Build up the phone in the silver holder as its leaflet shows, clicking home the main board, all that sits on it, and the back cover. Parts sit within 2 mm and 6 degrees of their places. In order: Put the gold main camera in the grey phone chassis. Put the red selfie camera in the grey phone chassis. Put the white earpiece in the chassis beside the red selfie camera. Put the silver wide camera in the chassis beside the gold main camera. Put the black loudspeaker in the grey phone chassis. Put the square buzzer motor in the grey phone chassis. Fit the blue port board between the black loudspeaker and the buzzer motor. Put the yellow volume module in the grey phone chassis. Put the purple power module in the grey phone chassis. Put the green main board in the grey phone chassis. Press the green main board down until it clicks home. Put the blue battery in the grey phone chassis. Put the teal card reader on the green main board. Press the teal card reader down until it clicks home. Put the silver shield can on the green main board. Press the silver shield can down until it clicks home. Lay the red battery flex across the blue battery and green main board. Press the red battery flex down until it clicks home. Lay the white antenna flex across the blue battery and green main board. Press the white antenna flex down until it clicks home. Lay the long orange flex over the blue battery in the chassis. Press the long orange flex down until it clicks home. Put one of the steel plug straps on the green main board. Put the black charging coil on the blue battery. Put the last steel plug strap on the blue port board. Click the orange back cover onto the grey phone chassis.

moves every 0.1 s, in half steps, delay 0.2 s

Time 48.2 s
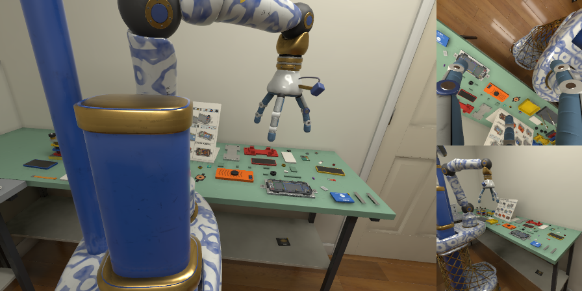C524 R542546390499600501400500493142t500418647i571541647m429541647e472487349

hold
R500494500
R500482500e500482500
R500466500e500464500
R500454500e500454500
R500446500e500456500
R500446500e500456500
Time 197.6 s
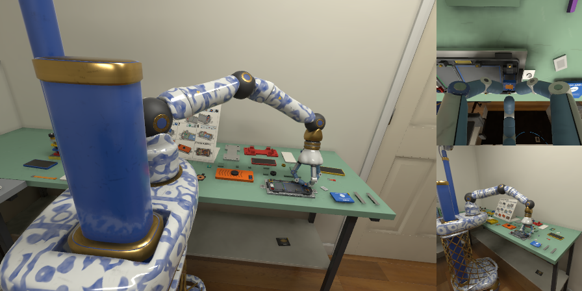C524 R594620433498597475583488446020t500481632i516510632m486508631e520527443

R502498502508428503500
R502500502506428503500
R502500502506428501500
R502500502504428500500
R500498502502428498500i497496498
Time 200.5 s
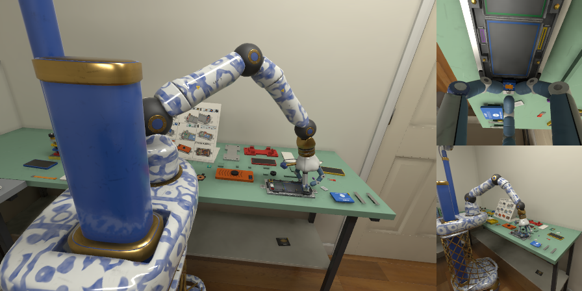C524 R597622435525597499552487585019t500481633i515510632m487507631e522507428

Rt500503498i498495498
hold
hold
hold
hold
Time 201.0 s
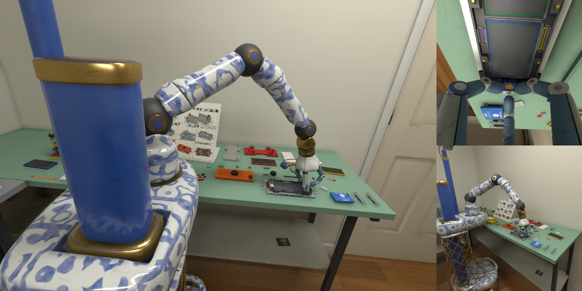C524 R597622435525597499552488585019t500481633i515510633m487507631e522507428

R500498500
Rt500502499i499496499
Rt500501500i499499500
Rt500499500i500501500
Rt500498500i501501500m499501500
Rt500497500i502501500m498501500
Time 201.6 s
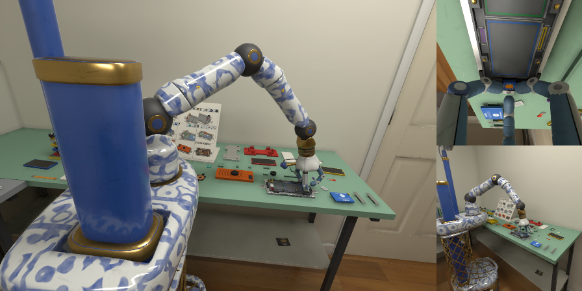C524 R597622435525597499552487585019t500481633i516510633m487507631e522507427

Rt500497500i504501500m494504501
hold
hold
hold
hold
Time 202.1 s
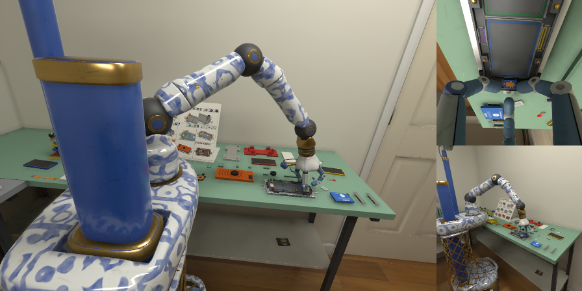C524 R597622435525597499552487585027t500477633i519511633m483510632e522507427

Ri501500500m499500500
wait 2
R498476500t500501500i499499500
R496448500498498500500t500503499i496498498m503499499
R494418501498494500500t500503499i496498498
R494400501496490502500t500502500i499499500m501500501
R494386502496486502500t500500501m500500501
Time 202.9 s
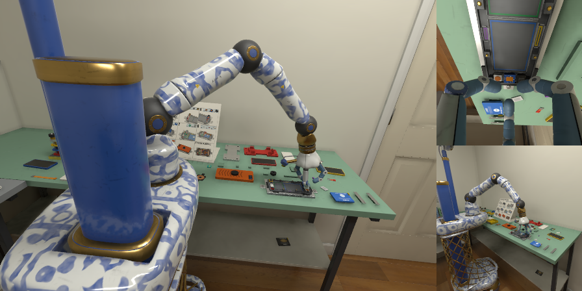C524 R597617435525597499551488585028t500478632i519511632m481511632e520503427

R488382503496484502500t500502499i497498499m502498499
R465392509496484502500t500499500i499500500m500499500
R435412516494484504500t500502499i497499499m503498499
R408448524494482504500t500501501i501500501m501500501
R390480529494480504500t500502500i499499500m502500500
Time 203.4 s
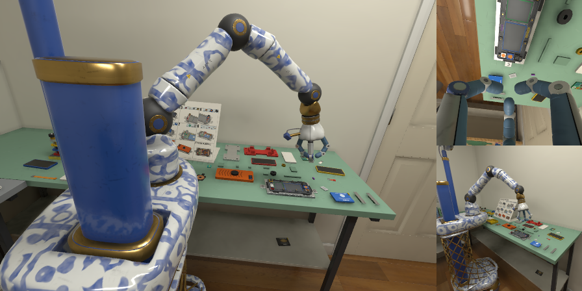C524 R592589436524597500540490591022t500480632i515509631m483509632e508487423

R382496532494478504500t500500501i501500501m500501501
R378500532494476504500
R378500532495476506500i501501501
R378502532495476506500m499500500
R380502532495476506500
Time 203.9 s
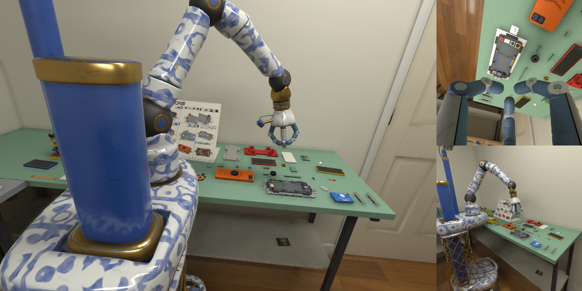C524 R564582443522597499522496597020t500481633i515509632m485509632e488473420

R378502532495474506500
R378500532495474506500
R378500532495474506500
R378502532495472506500
R380502532495472506500
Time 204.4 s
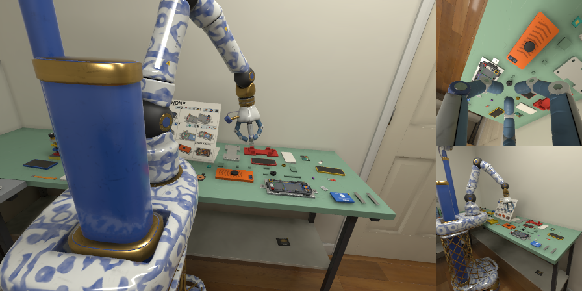C524 R532582451519598499500501600021t500481633i516509633m484509632e472466415

R378500532497472506500
R380500530497472506500
R378502532497470506500
R380502534495470506500
R381502538495470506500
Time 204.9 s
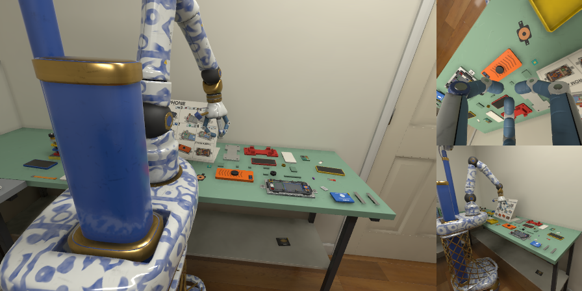C524 R500582459515599499475505597021t500481633i516509633m484509632e463463409

R383500544497472506500
R386500552497472506500
R388502558499472506500
R389502562499470506500
R389502562499470506500
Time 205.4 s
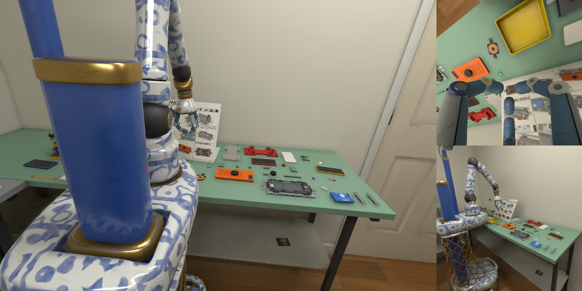C524 R470582470512599499450507587021t500481633i516509633m484509632e457464412

R391502561499472506500
R391502561499474506500
R389502562499474506500
R389502562499474506500
R389502562501474506500
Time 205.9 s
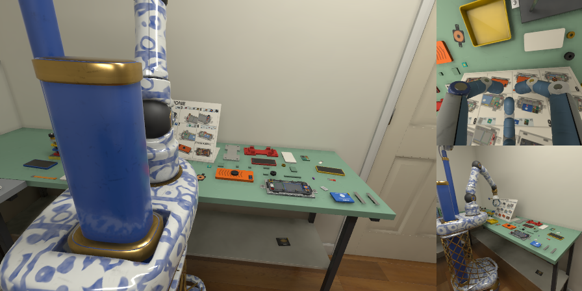C524 R440583485509600499430507571021t500481633i516509633m484509632e451468425

R389502562500474504500e456538552
R389502562500474504500e452544554
R389502562500476504500e452550554
R391502561501478506500
R389502562501478506500
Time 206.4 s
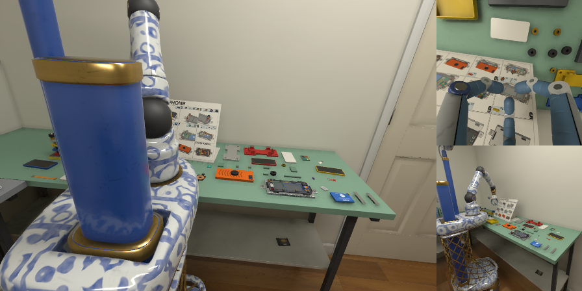C524 R411583501506600499415506552021t500481633i516509633m484509632e440478440

R389502562502480504500
R391506559502480504500
R400528555502482504500
R414556549502484504500
R444588531500484504500
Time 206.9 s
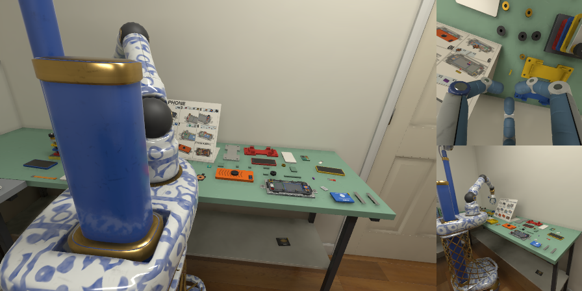C524 R382583517503600499406503535021t500481633i516509633m484509632e426497454

R481610516502486504500
R515608517502490504500
R538594523
R548580522
R546568516
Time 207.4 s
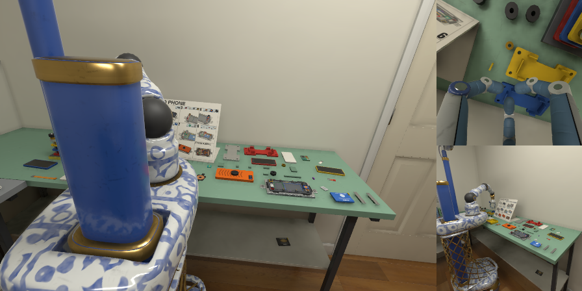C524 R372605524501600499403501523021t500481633i516509633m484509632e418520462

R535554507
R524544500
R512524499
R504508500
hold
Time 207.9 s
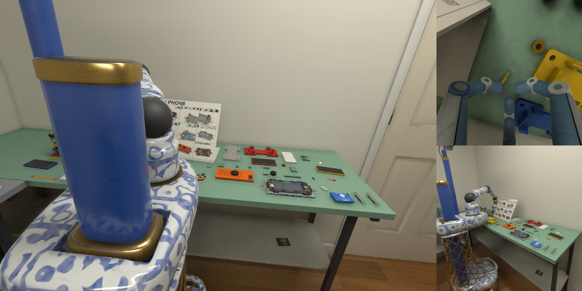C524 R382622528500600499403501522021t500481633i516509633m484509632e422526467

hold
hold
R502502496
R503506494
R505506492
R505506492
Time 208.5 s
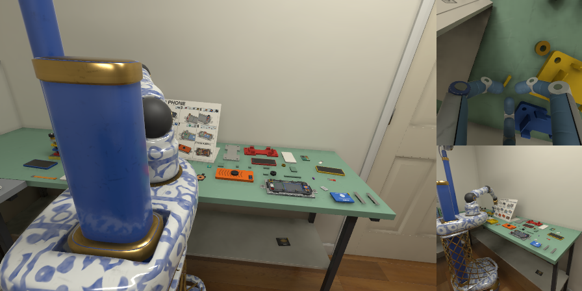C524 R382624528500600499403500522021t500481633i516509633m484509632e422526467

R505508492502502500500
R504508496
R502510498
R500510500
R500510500
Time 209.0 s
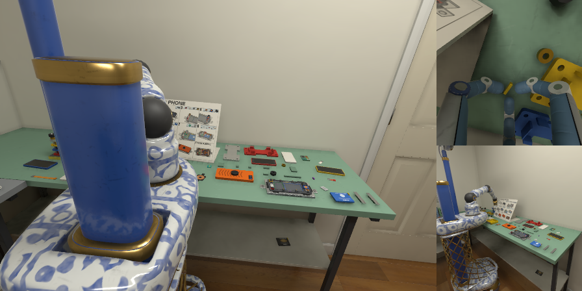C524 R383626526500600500403500523021t500481633i516509633m484509632e423524466

R500510500
R500510500
R500498500
R500498500
hold
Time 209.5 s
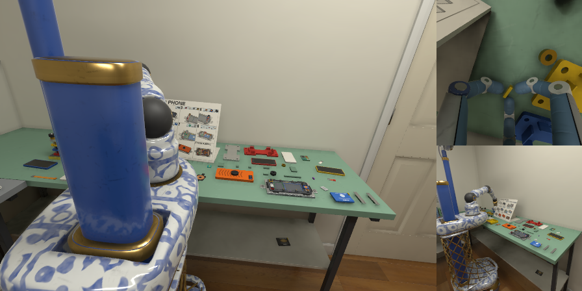C524 R383628526500600500403500523021t500481632i516509632m484509632e423525467

hold
hold
hold
R500496500
R500494500t500503500i498498500m502499500
Rt500505500i496497500m504498500
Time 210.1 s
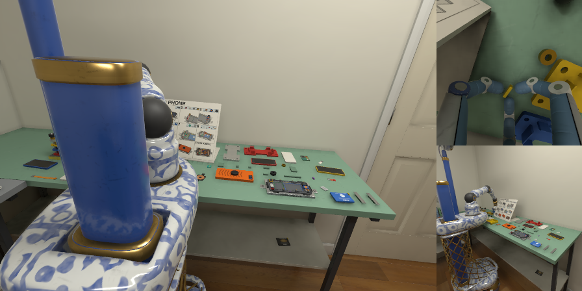C524 R383628526500600500403500523022t500481633i516509633m484509632e423525467

Rt500505500i496497500
Rt500505500i495498500m504498500
Rt500504500i495498500m504498500
Rt500505500i495498500m504498500
Rt500500499i496497500m504497500
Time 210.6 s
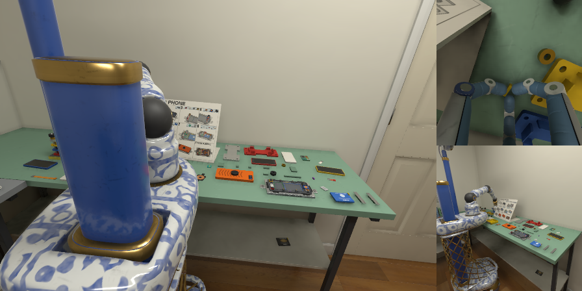C524 R383627526500600500403500523010t500488633i511506633m488507632e423525466

Rt500499499i500499499m504497500
Rm504496499
Rm504497500
Rt500502499i497498499m502498498
hold
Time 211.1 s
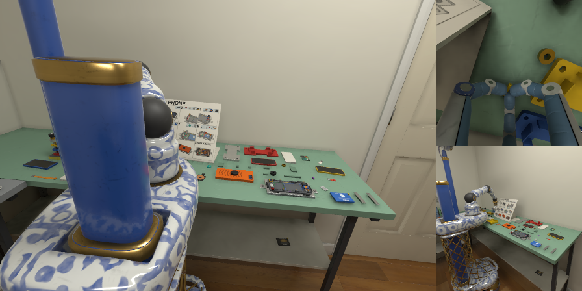C524 R383627526500600500403500523005t500487633i509505632m493505633e423525466

hold
hold
R496482498
R488462495
R471450484i498498498
